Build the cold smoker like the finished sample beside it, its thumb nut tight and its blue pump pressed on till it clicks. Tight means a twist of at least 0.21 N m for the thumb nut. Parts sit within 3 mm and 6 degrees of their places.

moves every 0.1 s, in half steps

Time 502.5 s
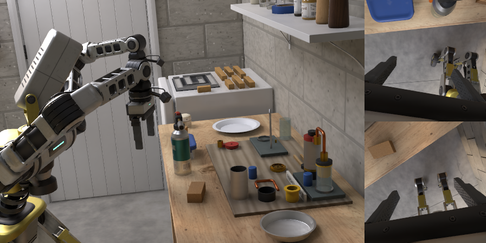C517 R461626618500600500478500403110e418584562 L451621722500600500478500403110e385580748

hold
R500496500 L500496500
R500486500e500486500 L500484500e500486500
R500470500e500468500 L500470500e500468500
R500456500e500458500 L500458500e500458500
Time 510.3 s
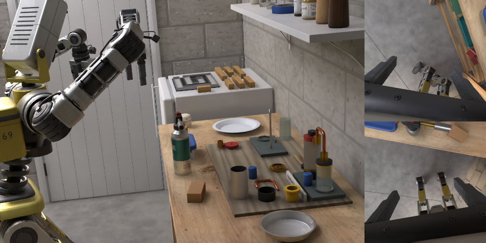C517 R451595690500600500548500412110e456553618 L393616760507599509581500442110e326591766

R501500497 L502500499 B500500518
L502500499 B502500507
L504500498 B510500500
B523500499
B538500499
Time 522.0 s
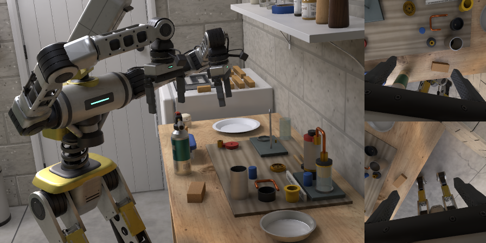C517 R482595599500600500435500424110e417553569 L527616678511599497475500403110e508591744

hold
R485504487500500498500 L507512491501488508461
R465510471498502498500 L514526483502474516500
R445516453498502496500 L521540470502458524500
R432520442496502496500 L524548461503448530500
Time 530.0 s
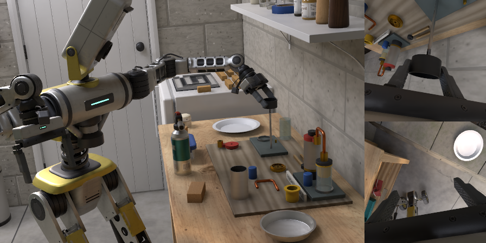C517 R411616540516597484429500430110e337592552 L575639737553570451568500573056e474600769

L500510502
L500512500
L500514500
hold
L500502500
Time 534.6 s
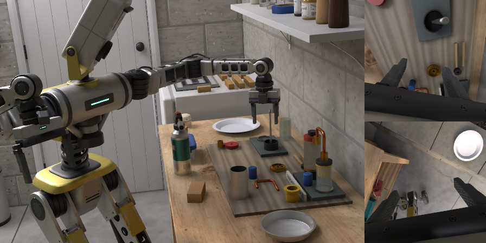C517 R411616540516597484429500430110e337592552 L566653718501600500593499463071e501599752

L504548461538562482500
L506548459536562476500
L508546457533562473500
L510544455529562469500
L512544455525562465500
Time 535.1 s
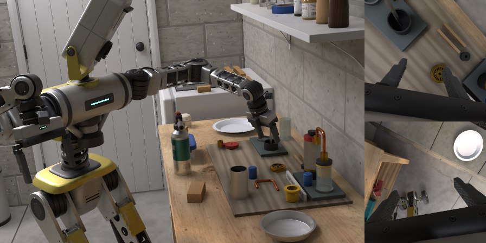C517 R411616540516597484429500430110e337592552 L568665707532592522557500418071e505601749

L511544451520562462500
L511542451516560462500
L509538451512558463500
L506530457507548469500
L503520470502534478500
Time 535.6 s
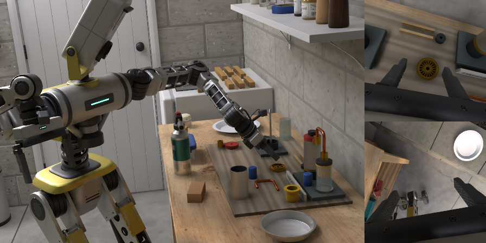C517 R411616540516597484429500430110e337592552 L570675695567574507510500400071e504604749

L502512482501520486500
L503506494
L502500498500502498500
hold
hold
hold
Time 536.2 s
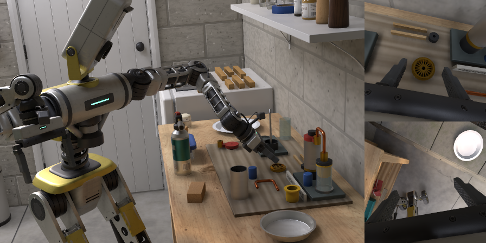C517 R411616540516597484429500430110e337592552 L571676693571571502503500400071e504604749

L506514501
L512526501
L514536501
L514538501
L510532499
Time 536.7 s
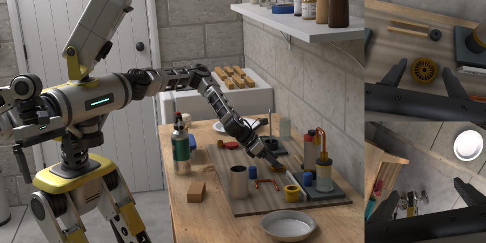C517 R411616540516597484429500430110e337592552 L574683693571571502503500400071e506607746

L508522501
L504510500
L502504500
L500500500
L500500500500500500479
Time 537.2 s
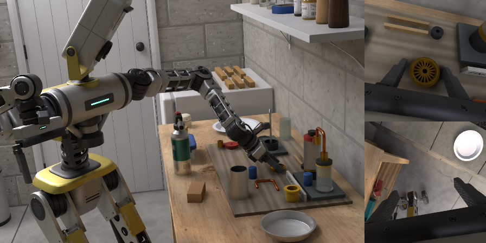C517 R411616540516597484429500430110e337592552 L575686693571571503503500400071e507609745

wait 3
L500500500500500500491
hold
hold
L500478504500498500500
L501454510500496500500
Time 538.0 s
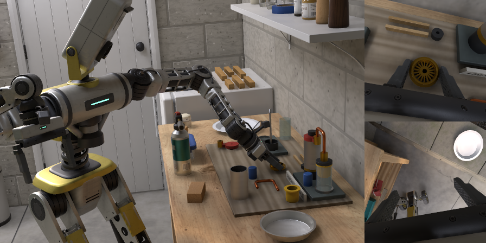C517 R411616540516598484429500430110e337592552 L575683694571571503504500400058e507608746

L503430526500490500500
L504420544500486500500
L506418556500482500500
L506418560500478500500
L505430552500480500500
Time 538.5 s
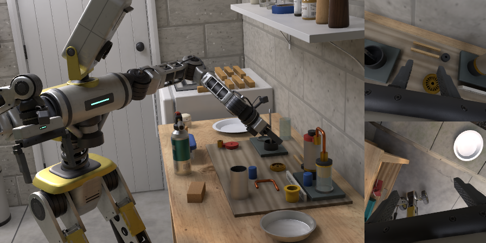C517 R411616540516597484429500430110e337592552 L576662706569571514520500402049e500599754

L503462528
hold
hold
L497514490500504500524
L492528479500508500500
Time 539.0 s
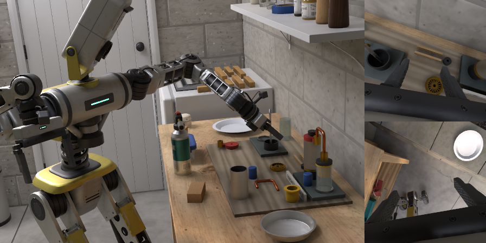C517 R411616540516597484429500430110e337592552 L576661707569571514520500402073e498598755

L486544463500514500500
L483556453500518500500
L483556453500518500500
L486550461500514500500
L489536471500510500500
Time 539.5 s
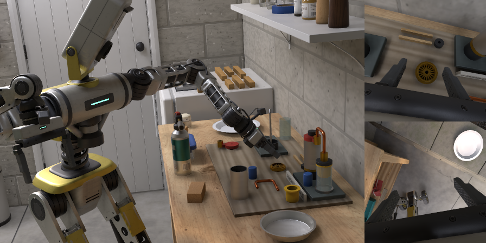C517 R411616540516597484429500430110e337592552 L572675696571571505507500400073e502602751

L494524480500508500500
L497512490
hold
L500500500
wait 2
L508522499
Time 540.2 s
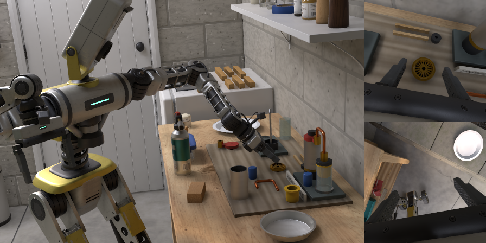C517 R411616540516597484429500430110e337592552 L571677694571571503504500400073e503604750

L516542500
L516546500
L514534499
L508520499
L504508500
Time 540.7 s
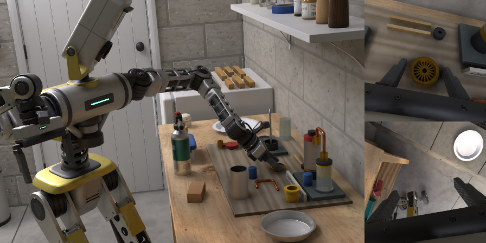C517 R411616540516597484429500430110e337592552 L575686694571571503504500400073e506608746

hold
hold
L500500500500500500478
hold
hold
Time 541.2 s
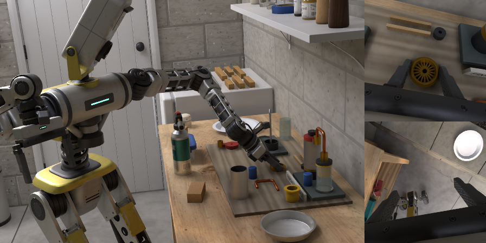C517 R411616540516597484429500430110e337592552 L575686694571571503504500400057e506608746

hold
hold
L500500500500500500492
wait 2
L498478502
L501454508500498500500
L504432524500492500500
L504422540500486500500
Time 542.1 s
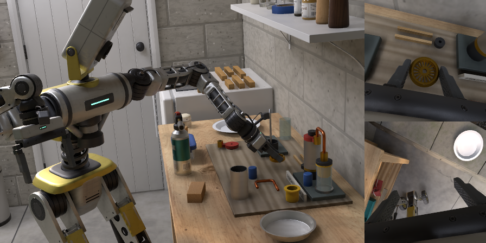C517 R411616540516598484429500430110e337592552 L575676698570571506508500400057e504605749

L505414552500482500500
L506416556500478500500
L506418558500478500500
L504418558500478500500
L506416558500478500500
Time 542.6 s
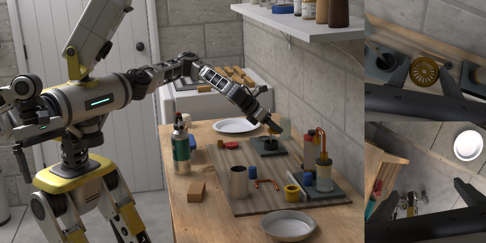C517 R411616540516597484429500430110e337592552 L576653713568571519527500404057e496596756

L506418558500478500500
L506422562500478500500e477492516
L504428564500478500500
L504450564502476500500
L504474562502476500500
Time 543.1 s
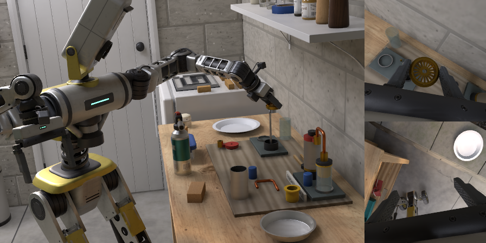C517 R411616540516597484429500430110e337592552 L578636729562571533546500411057e491593760

L505494548500482498500
L503506532500488498500
L501508514
L500504504
hold
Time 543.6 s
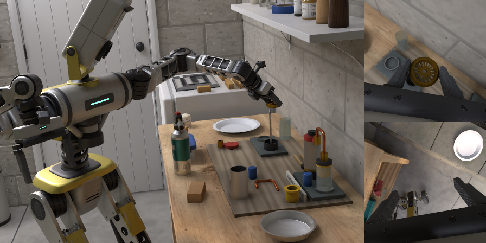C517 R411616540516597484429500430110e337592552 L578637735560571537553500415057e490592761

hold
L491500513
L484502524
L484508522
L491516511
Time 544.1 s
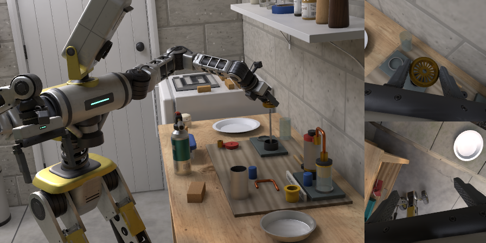C517 R411616540516597484429500430110e337592552 L576638739560571537553500415057e486591763

L496514504
L498510502
L500510500
L500514500
L500510500
